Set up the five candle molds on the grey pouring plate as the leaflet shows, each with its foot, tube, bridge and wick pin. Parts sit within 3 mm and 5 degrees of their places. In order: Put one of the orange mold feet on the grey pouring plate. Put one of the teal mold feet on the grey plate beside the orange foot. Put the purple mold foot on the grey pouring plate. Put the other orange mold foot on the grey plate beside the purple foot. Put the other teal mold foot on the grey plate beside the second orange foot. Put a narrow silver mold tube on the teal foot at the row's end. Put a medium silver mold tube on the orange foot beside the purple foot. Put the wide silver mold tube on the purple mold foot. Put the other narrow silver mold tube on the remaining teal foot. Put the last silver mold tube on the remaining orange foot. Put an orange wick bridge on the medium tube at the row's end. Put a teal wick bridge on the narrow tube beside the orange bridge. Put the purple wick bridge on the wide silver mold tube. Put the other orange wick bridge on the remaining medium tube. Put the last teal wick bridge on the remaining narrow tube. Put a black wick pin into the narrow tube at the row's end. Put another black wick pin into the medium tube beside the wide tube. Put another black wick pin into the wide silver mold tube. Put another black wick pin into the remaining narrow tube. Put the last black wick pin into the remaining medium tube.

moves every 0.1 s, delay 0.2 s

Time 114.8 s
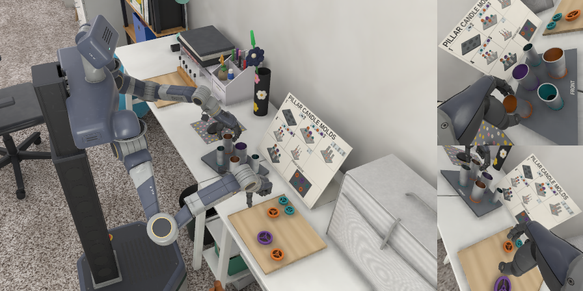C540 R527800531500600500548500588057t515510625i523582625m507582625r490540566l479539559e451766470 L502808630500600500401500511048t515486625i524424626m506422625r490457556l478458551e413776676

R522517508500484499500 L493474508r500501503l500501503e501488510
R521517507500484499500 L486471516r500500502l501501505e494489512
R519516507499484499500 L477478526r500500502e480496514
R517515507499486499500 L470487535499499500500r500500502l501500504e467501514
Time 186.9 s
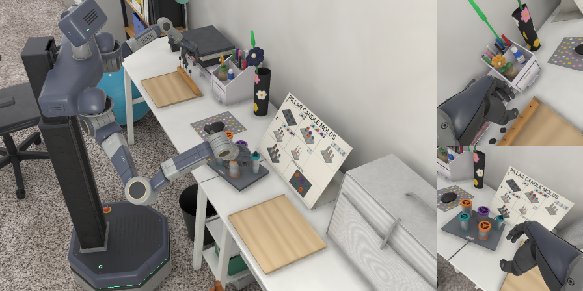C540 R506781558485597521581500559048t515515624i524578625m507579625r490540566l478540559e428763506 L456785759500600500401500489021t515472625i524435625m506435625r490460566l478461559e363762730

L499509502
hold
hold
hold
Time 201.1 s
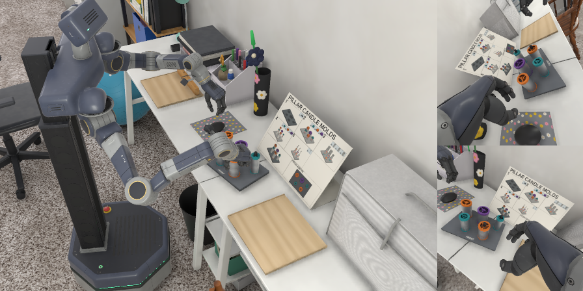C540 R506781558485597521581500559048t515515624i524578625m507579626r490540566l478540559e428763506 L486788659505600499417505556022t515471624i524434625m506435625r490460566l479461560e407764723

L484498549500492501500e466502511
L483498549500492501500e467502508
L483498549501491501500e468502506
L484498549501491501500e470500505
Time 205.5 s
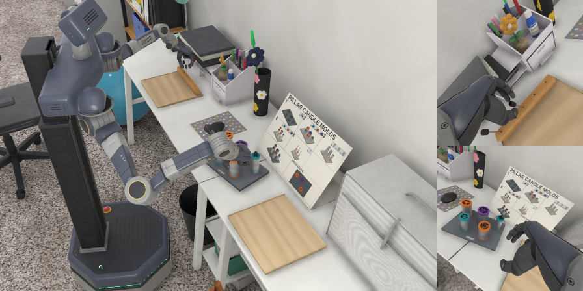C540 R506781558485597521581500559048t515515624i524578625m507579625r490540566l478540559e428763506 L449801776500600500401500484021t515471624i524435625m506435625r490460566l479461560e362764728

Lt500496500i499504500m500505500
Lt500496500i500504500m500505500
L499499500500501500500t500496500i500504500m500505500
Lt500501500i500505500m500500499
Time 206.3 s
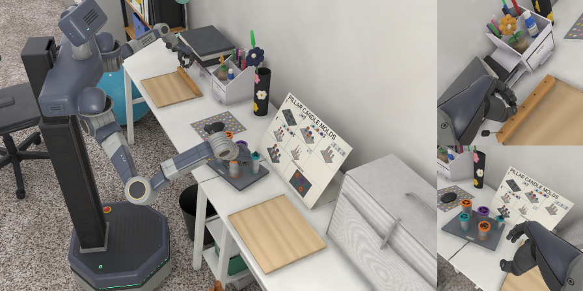C540 R506781558485597521581500559048t515515624i524578625m507579625r490540566l478540559e428763506 L449801776500600500401500486008t515466625i524445626m506442625r490460566l479461560e363764729

L499497499r500500497l500500497
L499489499i499503499m500504499
L499480500t500493498i499504498r500500497l501500497
L499474500m500504498r500500497l501499497
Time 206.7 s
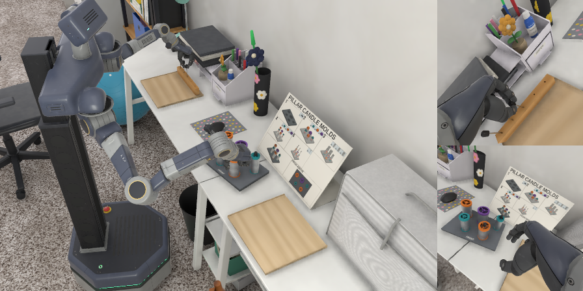C540 R506781558485597521581500559048t515515624i524578625m507579625r490540566l478540559e428763506 L449801776500600500401500487006t515464624i523445625m506442625r490460564l479461558e363763729

L500472497500501500500t500492498e500486507
L504473487500504500500m500504498r500500497l500499498e500487506
L509477474500507500500l500500498e502492504
L515484462500509500500t501492497m499505498r500499497l500500498e503499501
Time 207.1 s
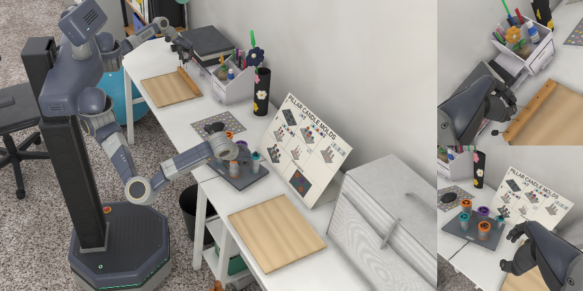C540 R506781558485597521581500559048t515515624i524578625m507579625r490540566l478540559e428763506 L449790775500600500401500488005t515464624i523446625m507442625r490460561l479460555e363758732

L518491453500510500500t501491497l500499498e505503500
L520494449500510500500e507504499
L520494449499510500500r500499499l500499499e510503500
L520494449499510500500l500499499e512502501
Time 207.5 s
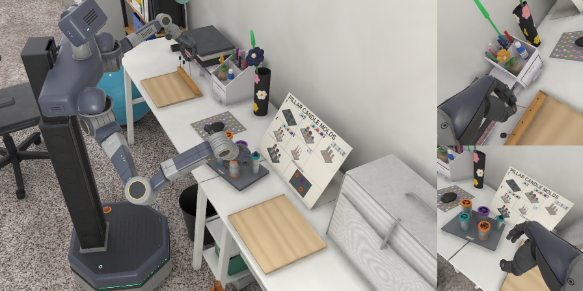C540 R506781558485597521581500559048t515515624i524578625m507579626r490540566l478540559e428763506 L456783758500600501400500502004t515463624i523446625m506442625r490459557l478459552e365759732

L519494450500509500500t500491497m500506498r500499499e515501502
L519494450500509500500r499499499e518500502
L520494450500510500500r499499499e521498502
L520494450499510499500m500506497e524497502
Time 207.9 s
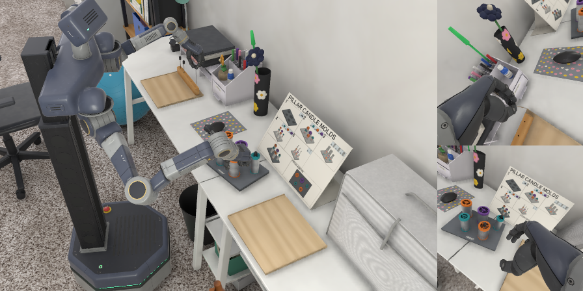C540 R506781558485597521581500559048t515515624i524578625m507579626r490540566l478540559e428763506 L466781735499600501401499516004t515463624i523446625m506442625r490458556l478458551e371759732

L520494450499509499500t500490497e526497501
L519494449500509500500r500499500e528495501
L519493449500510500500
L519493450500510500500
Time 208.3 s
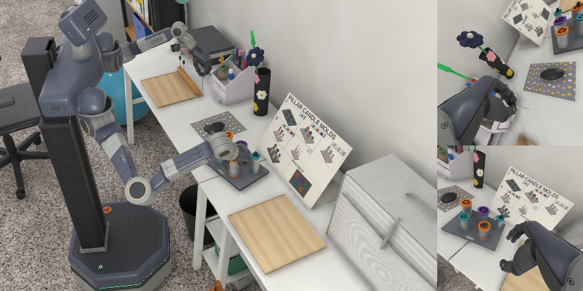C540 R506781558485597521581500559048t515515624i524578625m507579625r490540566l478540559e428763506 L474779716500600500404500529004t515463624i523446625m506443625r490458556l478458551e379758733

L520494450500510500500
L520494450499509499500e537492493
L519494451499509499500e537490491
L519494451500510500500e539490488
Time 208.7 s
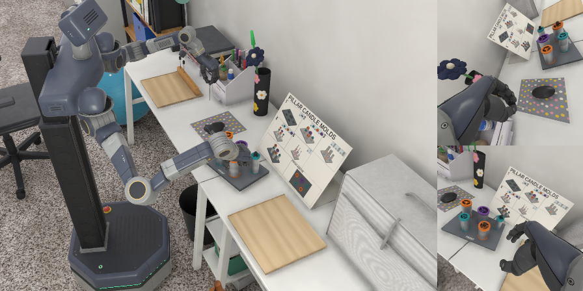C540 R506781558485597521581500559048t515515624i524578625m507579625r490540566l478540559e428763506 L484776690499600500411499545004t515463624i523446625m506443625r490457556l478458551e398754731

L519494450500510500500e540491484
L519494450500509499500e539490481
L519494450499509499500e538489478
L519494450499509500500
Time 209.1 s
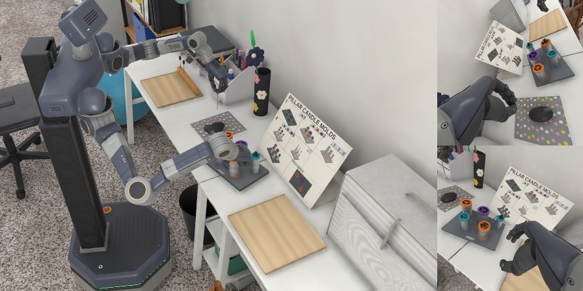C540 R506781558485597521581500559048t515515624i524578625m507579625r490540566l478540559e428763506 L493774668499600500418499558004t515463624i523446625m506443625r490457556l478458551e416749724

L519494450500509500500
L519494451500510499500
L519494451500510499500t499490497m500507497
L519493451500509499500e530488462
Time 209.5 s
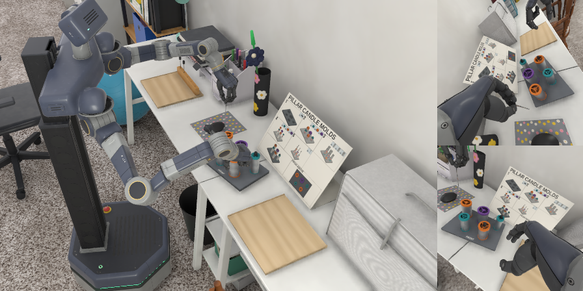C540 R506781558485597521581500559048t515515624i524578625m507579625r490540566l478540559e428763506 L502772645499600500428499569004t515463624i523446625m506443625r490457556l478458551e432745711

L519494451499509499500e527485461
L518496453499509499500e524489458
L516499458500509499500i500502500e520493457
L510506473500507499500
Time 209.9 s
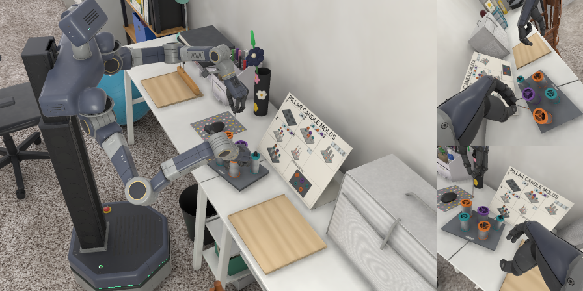C540 R506781557485597521581500559048t515515624i524578625m507579625r490540566l478540559e428763506 L510769626499600500437499578004t514463624i523446625m507443625r490457556l478458551e442740698

L504512489499505499500
L500509499t499492497
L499503501t499494498i500501499m499506497
L499500501500500500500
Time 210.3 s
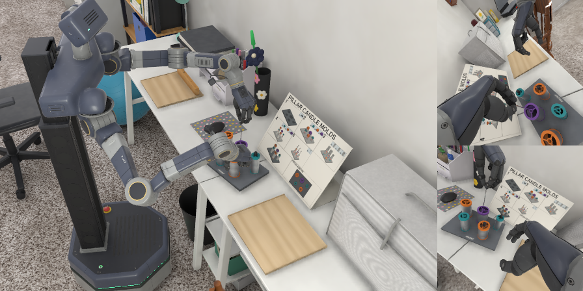C540 R506781557485597521581500559048t515515624i524578625m507579625r490540566l478540559e428763506 L516773613500600500447500585004t514463624i524446625m507442625r490457556l478458551e447740686

hold
hold
hold
hold
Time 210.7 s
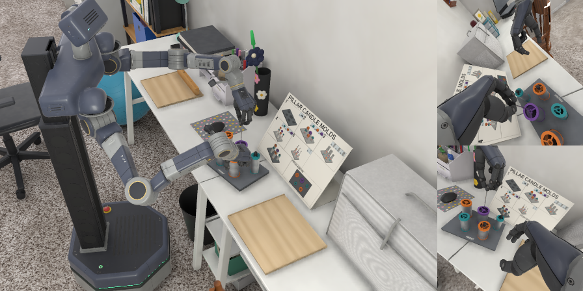C540 R506781557485597521581500559048t515515624i524578625m507579625r490540566l478540559e428763506 L516773613500600500447500585005t514464624i524446625m506443625r490457556l478458551e447740685

L498499503
L498499503
hold
hold
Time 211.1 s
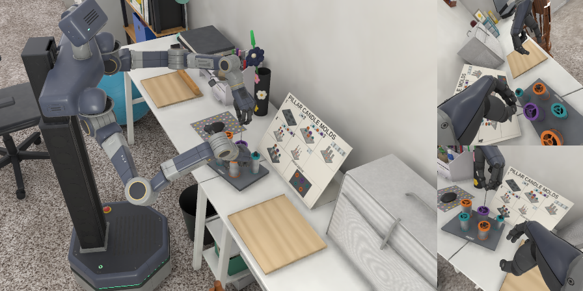C540 R506781557485597521581500559048t515515624i524578625m507579626r490540566l478540559e428763506 L516773613500600500447500585005t514464624i524446625m506443625r490457556l478458551e447741686

Ll501501501
hold
hold
Ll501501501
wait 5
L498505502501500498500
L497510502502500497500
L497510501
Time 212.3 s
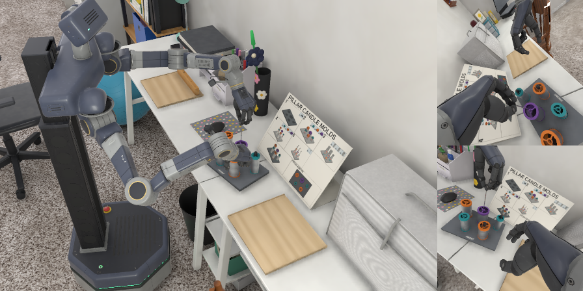C540 R506781557485597521581500559048t515515624i524578625m507579626r490540566l478540559e428763506 L516774613501600501447500585005t514464624i524446625m506443625r490457556l479460552e447741686

L498509501
L498509501
L499509501
L499513501
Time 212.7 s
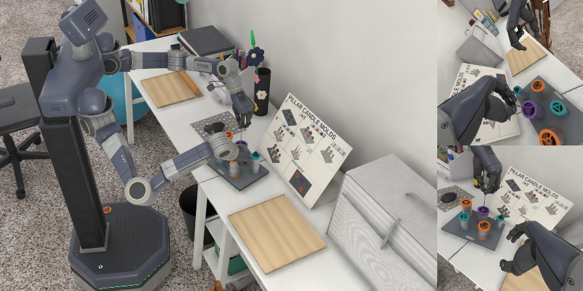C540 R506781557485597521581500559048t515515624i524578625m507579625r490540566l478540559e428763506 L515778613502600502447500585005t514464624i524446625m506443625r490457556l479460552e446743687

L499518501
L499522501e498508500
L499524501
L499524501
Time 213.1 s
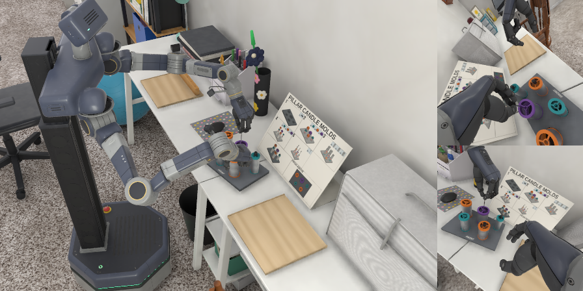C540 R506781557485597521581500559048t515515624i524578625m507579625r490540566l478540559e428763506 L515786613502600502447500585005t514464624i524446625m506443625r490457556l479460552e445747687

L498524501
L498519501
L499513501
L499510500
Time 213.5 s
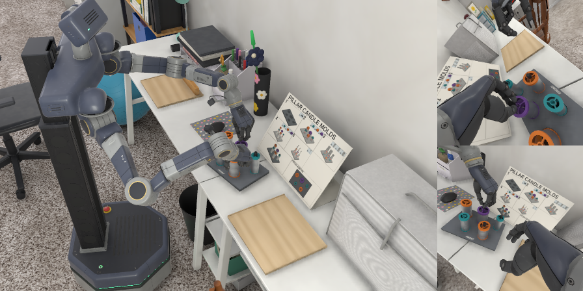C540 R506781557485597521581500559048t515515624i524578625m507579625r490540566l478540559e428763506 L515797614502600502447500585005t514464624i524446625m506443625r490457556l479460552e444753687

L499508500
L499504501
hold
hold
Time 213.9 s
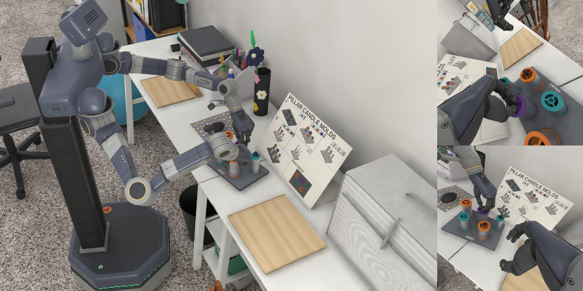C540 R506781557485597521581500559048t515515624i524578625m507579625r490540566l478540559e428763506 L515801613502600502447500585005t514464624i524446625m506443625r490457556l479460552e443755686

hold
Lt500497499m500503499l500500501
Lt500501500i500501500m500501500l500500501
L499499501500499500500t500501500i500498500m500498500l501500500
Lt500502500i500497500m500497500l501500500
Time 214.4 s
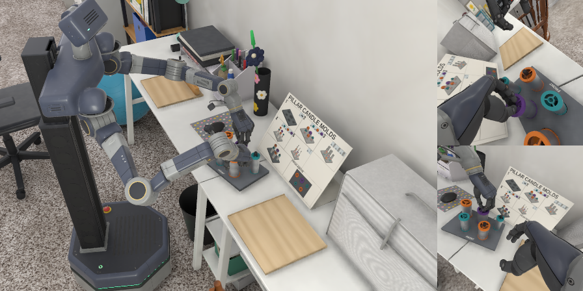C540 R506781557485597521581500559048t515515624i524578625m507579625r490540566l478540559e428763506 L515801614502600502447500585005t515464624i524446625m506443625r490457556l479460553e443755686

Lt500503500i500495500m500496500
L499498501500499499500t500508500i500490500m500492500r500501502l500500502
L498490500t500508500i500489501m500492500r500502505
L497481502500499500500r500501504l500501505
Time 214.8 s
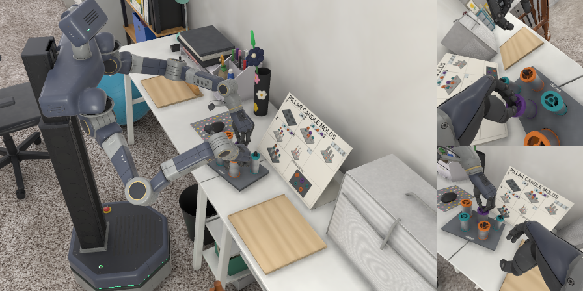C540 R506781557485597521581500559048t515515624i524578625m507579625r490540566l478540559e428763506 L515801614502600502446500584010t514467624i524443625m506440625r490457556l479460552e443755686

L494476508499493501500r500503504e500489511
L488476514499487501500r500502504l501501504
L479483524499485500500r500501504
L473491532499484500500
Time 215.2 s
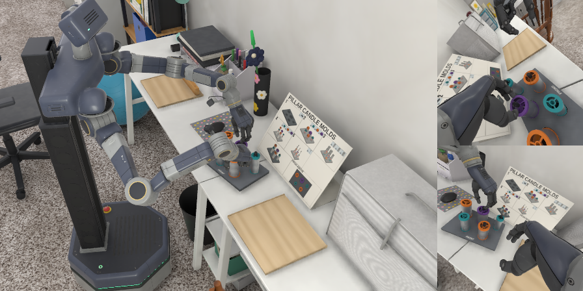C540 R506781557485597521581500559048t515515624i524578625m507579626r490540566l478540559e428763506 L514792616502600501439500579027t514474624i524432626m506432625r490460562l478461557e442751692

L474498531499484501500t501500500
L479503525499486502500r500500501e483506522
L487508514499490501500e490504512
L495510505500493501500
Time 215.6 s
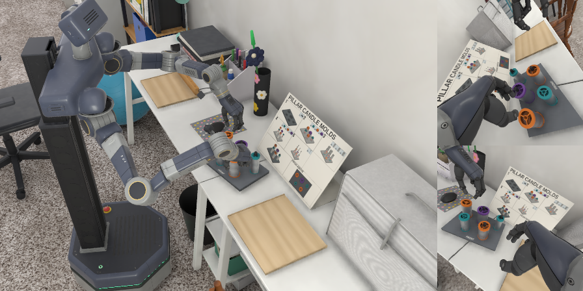C540 R506781558485597521581500559048t515515624i524578625m507579625r490540566l478540559e428763506 L504789627502600501424501565028t515475624i524432626m506432625r490460565l479461559e435753703

L498507501
hold
hold
hold
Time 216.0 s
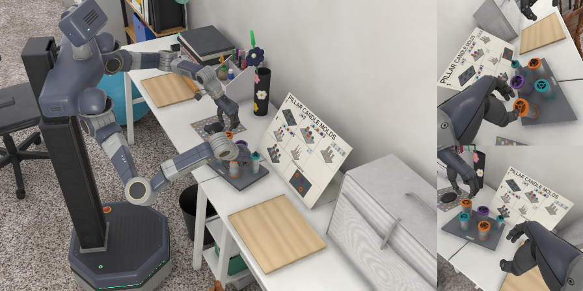C540 R506781557485597521581500559048t515515624i524578625m507579625r490540566l478540559e428763506 L501793630500600500417500556028t515475624i524432626m506432625r490460566l479461559e432755707

hold
hold
L500500500
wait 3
L499508500
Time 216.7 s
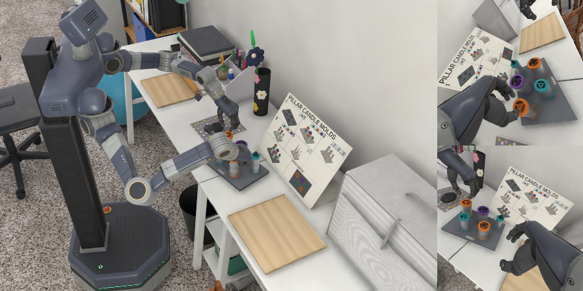C540 R506781557485597521581500559048t515515624i524578625m507579626r490540566l478540559e428763506 L501793630500600500417500556028t515475624i524432626m506432625r490460566l479461559e432755707

L499517501500499500500
L500516501
L500512501
L499509500
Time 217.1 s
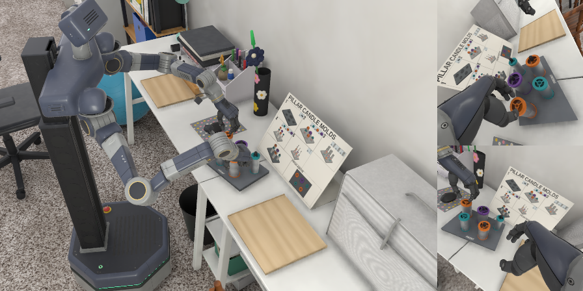C540 R506781557485597521581500559048t515515624i524578625m507579625r490540566l478540559e428763506 L502798630500600500416500555028t515475624i524432626m506432625r490460566l479461559e431758706

L499506500
L499498501
L498490501
L499482501
